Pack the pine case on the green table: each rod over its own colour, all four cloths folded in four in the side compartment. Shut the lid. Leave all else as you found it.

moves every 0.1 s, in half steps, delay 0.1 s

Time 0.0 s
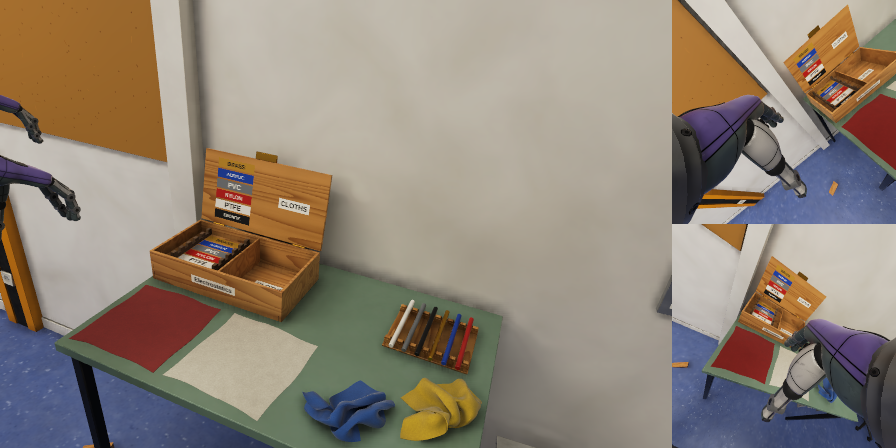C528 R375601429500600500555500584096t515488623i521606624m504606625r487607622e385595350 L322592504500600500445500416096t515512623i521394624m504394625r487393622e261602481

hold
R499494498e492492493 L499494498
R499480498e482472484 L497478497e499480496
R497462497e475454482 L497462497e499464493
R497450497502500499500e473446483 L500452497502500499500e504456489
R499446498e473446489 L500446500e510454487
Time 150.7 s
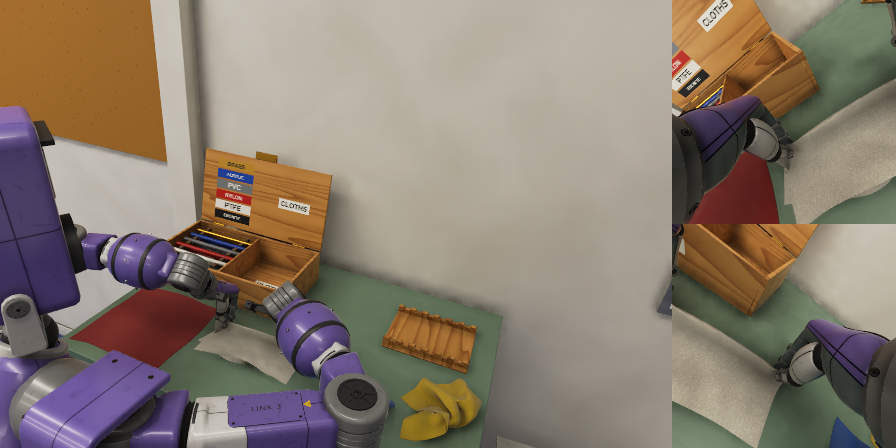C528 R491690459500600500540500592000t514539625i522551626m504551625r487547622e514640368 L445690479499600499460499408000t515462625i520448626m503451626r487453622e360640471

R501508504 L502506506
hold
R500500500
hold
Li500508497
Rt502508497i499497498m500501499r500505500 Lt501490497i500503499m501500499r500495501
Rt501496499i499508500m500510500r500510500 Lt501503499i500490501m501490499r499486501
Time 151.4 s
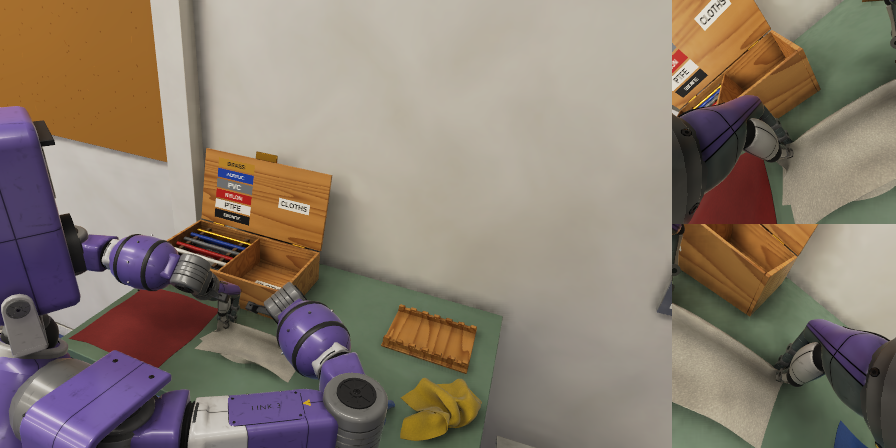C528 R491691460500600500540500592000t514539625i522551626m504551625r487547622e514641369 L445691480500600500460499409000t515462625i521448626m503451626r487453622e360640471

Rt501488499i499514500m500514500r500522502 Lt500511499i500486500m501483499r500484501
Rt501486500i499515500m500513500r500516501 Lt500514499i500485500m500484499r501489499
Rr500510499 Lt500510500i500491499r501492499
Rt500496500 Lt500504500r500495499
Rt500499500 Lr500496500
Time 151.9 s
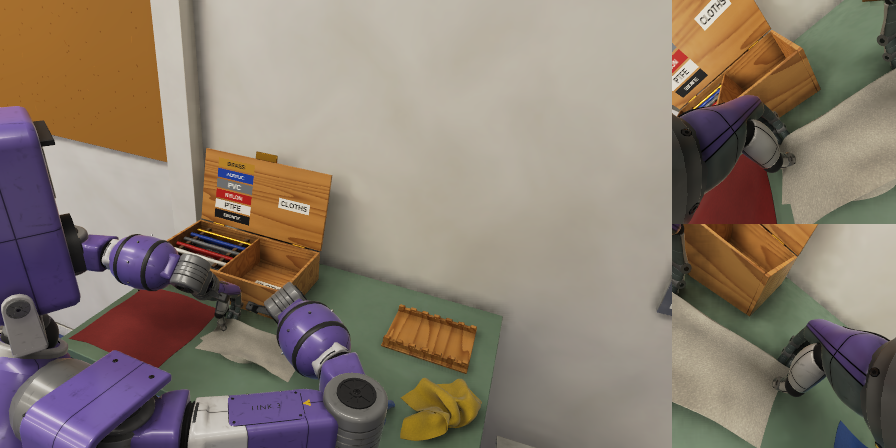C528 R491691460500600500540500592026t515526624i521567626m504567625r487567622e514641369 L445692480500600500460499409026t515473624i521433626m504433625r488435621e360641471

hold
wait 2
R500494500t500498500i500502500m500502500r500502500 L500494500t500502500i500498500m500498500r500498500
R501488502 L501488502
R501482502 L501480502i500499500r500498500
R501478502498502501500 L501476502e500480500
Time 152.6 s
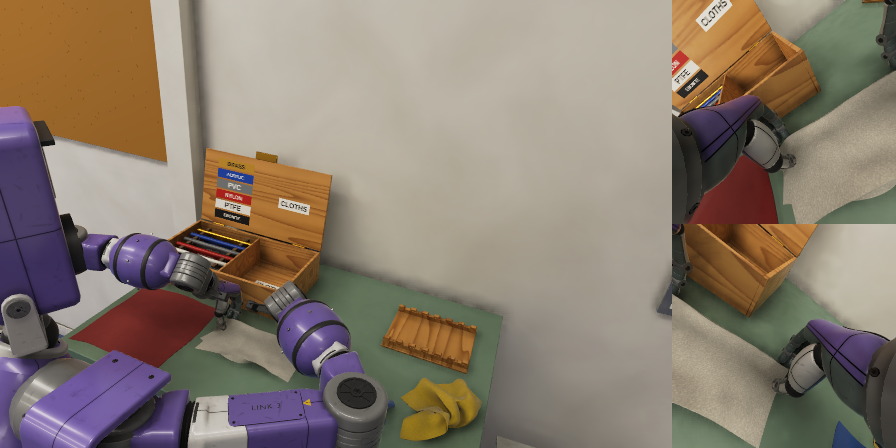C528 R492690460500600500540500592029t515525624i521569626m504569625r487569621e514641369 L445690480500600500460499409029t515475624i521431625m504431625r488431622e360640471

R500474503498500501500 L500474503502500499500
R500472503500496500500t500497500i500503500m500503500r500503500 L495472504t500503500i500497500m500497500r500497500
R496468498500488500500t500496500i500504500m500504500r500504500 L484466503t500504500i500496500m500496500r500496500
R493460495500482500500 L471458503
R489456493500474500500e503476485 L460454504
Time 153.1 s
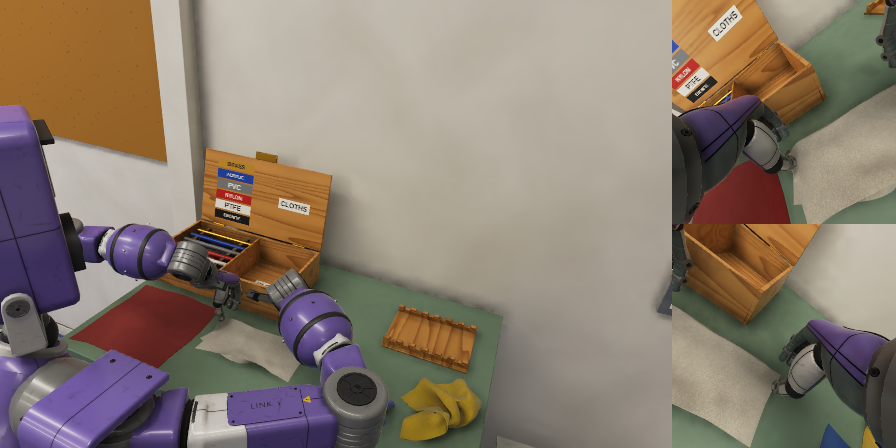C528 R491683460500600499537501593035t515522624i521572626m504572625r487572621e514638369 L444683481500600500460500409034t515478624i521429625m504428625r487428622e358635471

R487458493501468502500e503480482 L454458504
R487462493501466502500 L454462504
R487470493500466500500 L457468504
R485476497500466500500 L455472505e456480497
R483484498500468500500 L449476507
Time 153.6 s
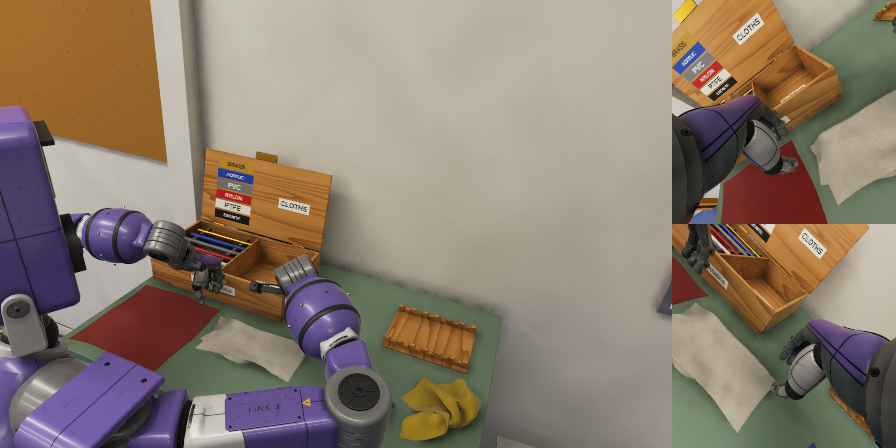C528 R488672459500600500509500600038t515520624i521573626m504573625r487573621e515634365 L432672482500600500460501409038t515479624i521427625m504427625r487426622e347631472

R482488499500468500500 L443480510
R482490499498466501500 L441482509
R480494501498466501500 L442484511
R480496501500466500500 L445486511
R482496499500466500500 L446488510
